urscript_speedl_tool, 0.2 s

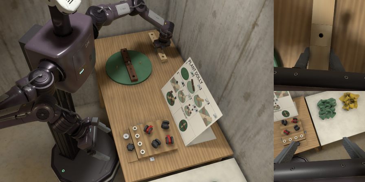R -85 948 486, 65 76 0, 4 -3 -100, 110. L 205 1365 1454, -9 95 30, 96 0 29, 43. Base. Camera 1393, 3 79 62, 100 -3 0

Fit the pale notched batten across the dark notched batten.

speedl(in_tool([0.001, -0.002, 0.000, 0.00, 0.00, 0.00]), a=5) # right
rq_move(0) # right
speedl(in_tool([0.024, -0.034, -0.106, -0.07, -0.02, 0.28]), a=5) # left
rq_move(178) # left
set_base([0.000, 0.000, 0.00])
